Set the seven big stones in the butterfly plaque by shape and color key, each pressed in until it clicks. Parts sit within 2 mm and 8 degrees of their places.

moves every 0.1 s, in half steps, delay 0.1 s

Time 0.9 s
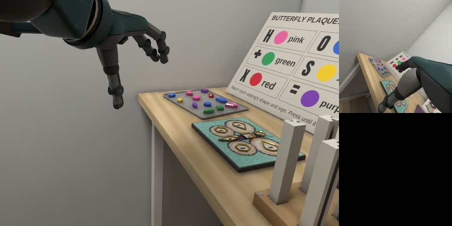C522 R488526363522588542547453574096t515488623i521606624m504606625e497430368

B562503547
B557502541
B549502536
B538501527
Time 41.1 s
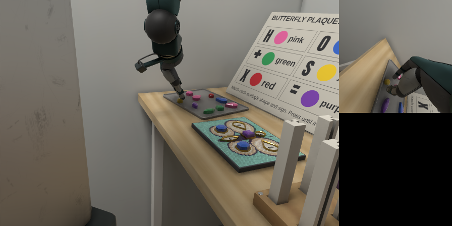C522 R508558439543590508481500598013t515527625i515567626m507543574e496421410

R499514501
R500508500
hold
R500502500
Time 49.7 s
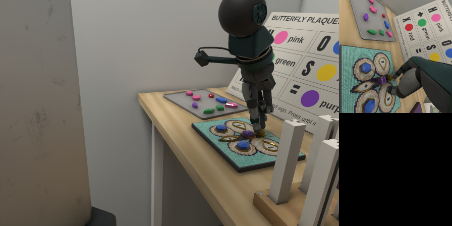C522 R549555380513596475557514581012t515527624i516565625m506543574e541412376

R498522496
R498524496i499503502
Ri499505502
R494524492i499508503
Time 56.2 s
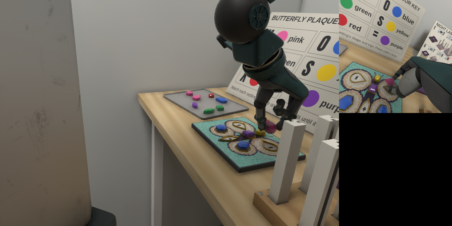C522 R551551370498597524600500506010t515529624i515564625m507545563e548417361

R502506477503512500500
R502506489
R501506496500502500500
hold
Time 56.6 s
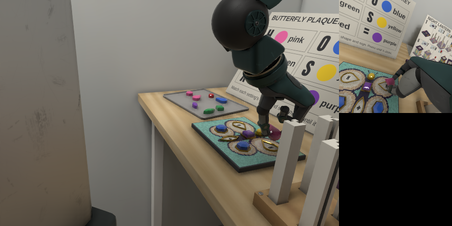C522 R552552367500597526600500501010t515529624i515564625m507545563e549418358

hold
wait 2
R500510500497496500500
R500518500494494500500
R500520500496494499500
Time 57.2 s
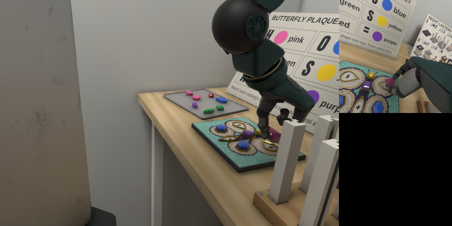C522 R552554366499597524600500502010t515529624i515564625m507545563e549420358

R500516500
R500512500
R500508500
hold
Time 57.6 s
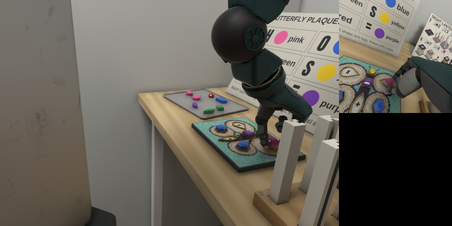C522 R552557366499597524600500504010t516529624i515564625m507545563e548423358

hold
Rt500506499i501495499
Rm500500501
hold
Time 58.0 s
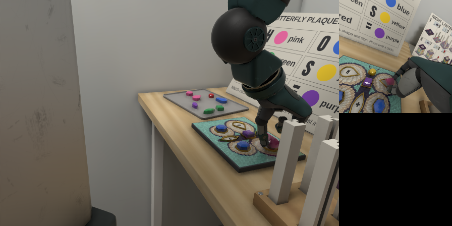C522 R552557366499597524600500504010t516529624i515564625m507545563e548423358

hold
Rt500503499i500497499
Rt500499500i500499500m500500499
Rt500498500i500502500
Rt500497500i500504500
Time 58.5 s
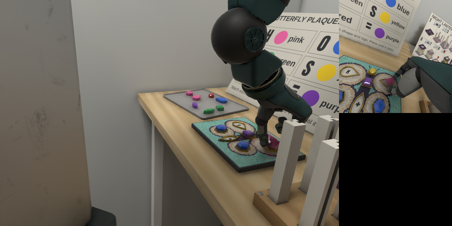C522 R552557366499597524600500504011t516528624i515565625m507545563e548423358

Rt500497500i500503500
Rt500498500i500502500m500500503
Ri500501500m500499506
Rt500499500m500499508
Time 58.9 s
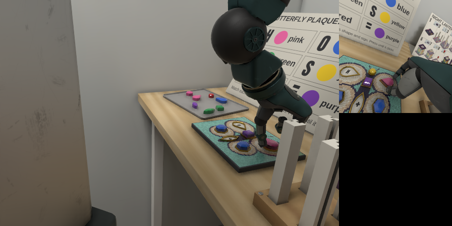C522 R552557366499597523600500504016t515525624i515568625m507544564e548423358

R500496500m500499507
R500488500m500500502
R495482503500500506500m500500502
R485476508501502514500m500500502
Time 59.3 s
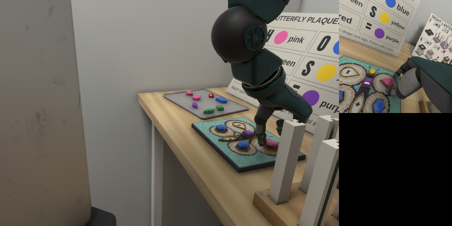C522 R552556366499597523600500504016t515525624i515569625m507543571e549420359

R477480511500502518500
R478490510500504518500m500501502
R485498508499502513500
R490500505499502507500
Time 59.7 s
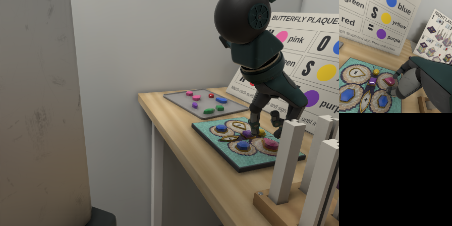C522 R547553368488597523599512501016t515525624i515569625m507543574e548415361

hold
R499500501500500503500
hold
R500500500500500500500
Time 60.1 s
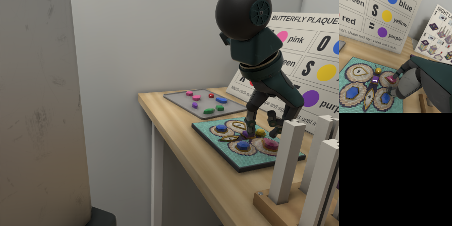C522 R546553369486596523599514501017t515525624i515569625m507544574e548414362

hold
hold
hold
R500506500
R501514499
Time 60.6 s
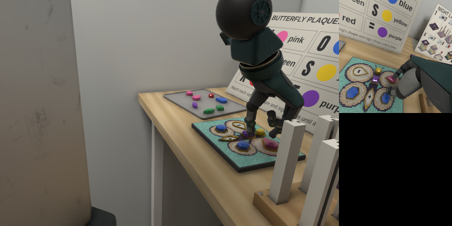C522 R546553369486596523599514501017t515525624i515569625m507544574e548414362

R501518499
R500518500
R499518501
R497522500i500503501
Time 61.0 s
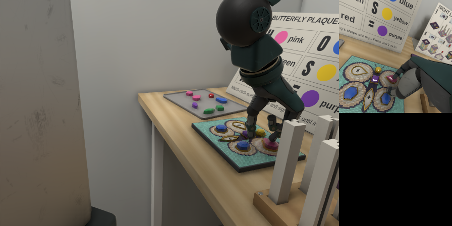C522 R547555368487596523599513501015t515525624i516567625m507544574e548417361

R496522502i499504501
R493522502i499507502
Ri498509502
R489518503i498510503
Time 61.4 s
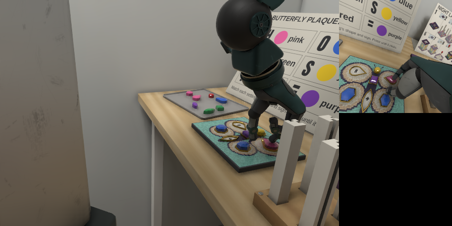C522 R548556368488596524599512501014t515525624i516563623m507544574e548418361

R489506503i498512503
R489490506497498506500i498513503
R490474520495486503500
R491458540490472499500i498508501
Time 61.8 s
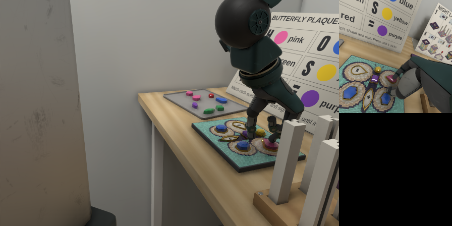C522 R546555368487596523599513502017t515525624i515569625m507544574e548417361

R483460560487456496500i500497500
R477470576484444494500i501494499
R475482582481438491500i501494499
R473488584482438490500
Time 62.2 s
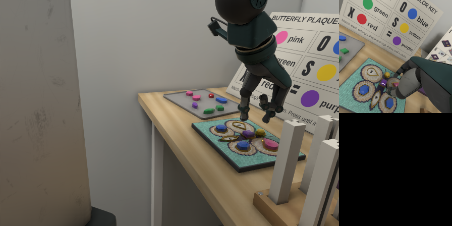C522 R543547381485599508594511534018t515524624i515572626m507544574e541406375

R471492584485438487500i500498500
R469494585486438485500
R468496587488440484500
R468498590490440481500
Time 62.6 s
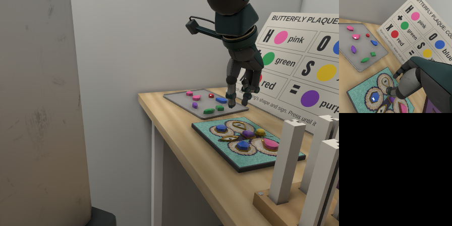C522 R538546396495600491571509569017t515524624i515570626m507544574e531403388

R467500591492440479500
R463502593493440478500
R461502597496440475500
R459504603497442473500
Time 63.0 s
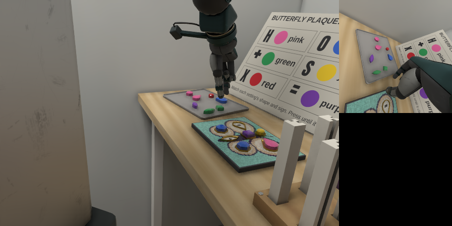C522 R532546415516598487537506593017t515524624i515569626m507544574e519404399

R456508606501442472500
R455514607503444470500
R460524599506454473500
R465532581506464478500
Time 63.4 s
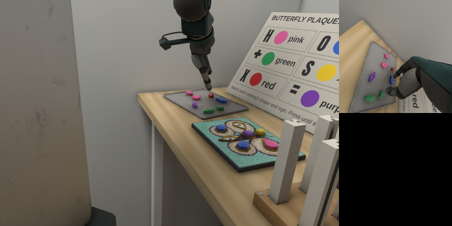C522 R525548436539592498498503600017t515524624i515569626m507544574e507410407

R476534554505478486500
R486532531504488493500
R494524513
R496514504
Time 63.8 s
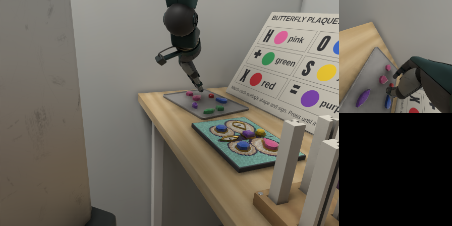C522 R522554447547588507484501599017t515524624i515569626m507544574e502418408

R497506500503500500500
hold
R500502500500500500500
hold
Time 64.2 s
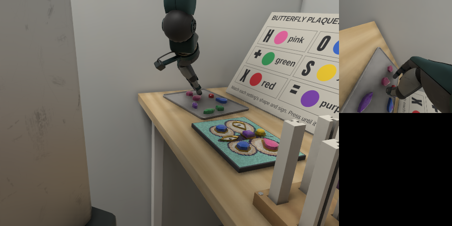C522 R522555447547588508484500599017t515524624i515569626m507544574e502420408

hold
hold
R499510499
R499518499
R499522499
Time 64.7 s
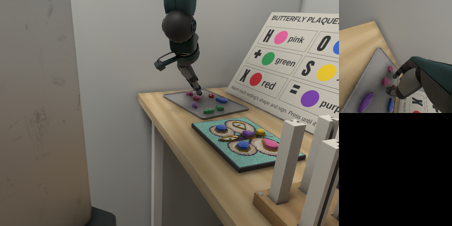C522 R521557447547588508484500599017t515524624i515569626m507544574e502421408

R500518500
R500512500
R500506500
R500502500
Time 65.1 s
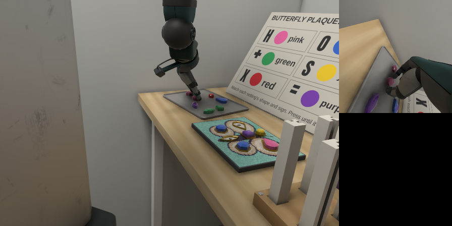C522 R521560447547588508484500599017t515524624i515569626m507544574e502424408

R500502500
hold
hold
hold
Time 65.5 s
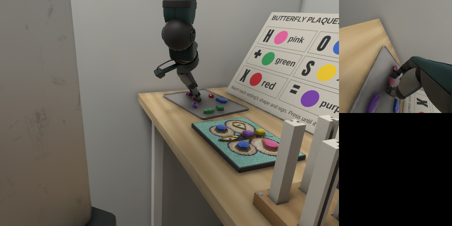C522 R521561447547588508484500599017t515524624i515569626m507544574e502425408

Rt500504500i500494500
hold
hold
Rt500503500
Rt500502500i501495499m500500499
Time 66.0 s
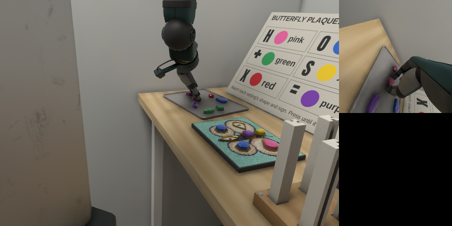C522 R521561447547588508484500599012t515527624i515565626m507544574e502425408

Rt500502499m500500497
Rt500504499i501494498
Ri500495499m500500497
Rm500500497
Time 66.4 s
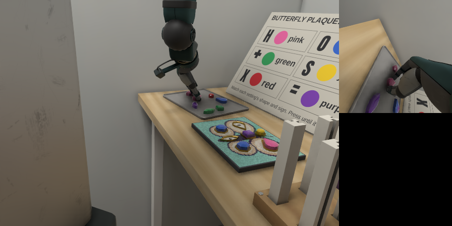C522 R521561447547588508484500599011t515527624i515563625m507544571e502425408

hold
hold
R501498501499510510500
R503498503498520520500
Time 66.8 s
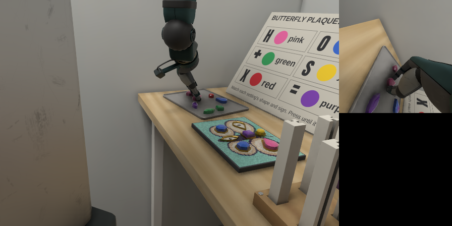C522 R521560447545589506486500599011t515527624i515563626m507544569e502424408

R506498503499532531500
R507498501499542537500
R507498501502552542500
R510498501507558544500
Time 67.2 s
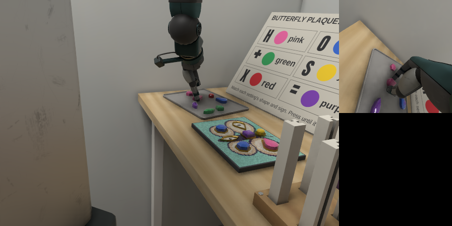C522 R522560447522597497515500599011t515527624i515563626m507544569e504421407

R510500498512562543500
R508500497518562540500
R505500494522562538500
R507502493526562537500
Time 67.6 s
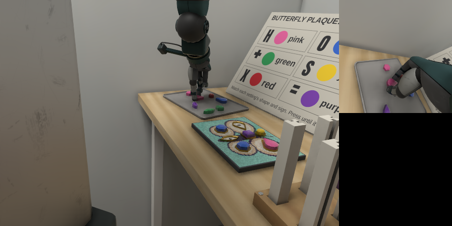C522 R522560447496600503551500586011t515527624i515563626m507544569e506421406

R505504491532562536500
R505504491536558532500
R502504491535548526500
R501504493531536520500
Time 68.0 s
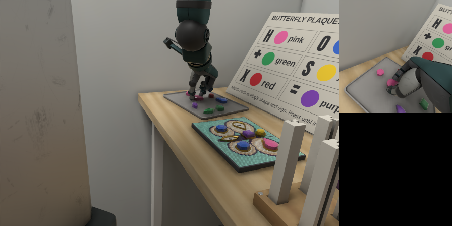C522 R522560446478591534584500555011t515527624i515563626m507544569e509426404

R500504494523524513500
R501502496513512506500
R500502497506504503500
hold
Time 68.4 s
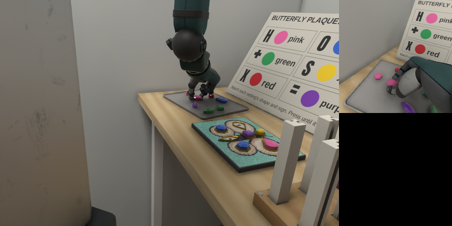C522 R523561446477585547589500545011t515528624i515563626m507544569e509429403

R500502500500500500500
hold
Rt501503499i500497499
Rt500501500i500499500
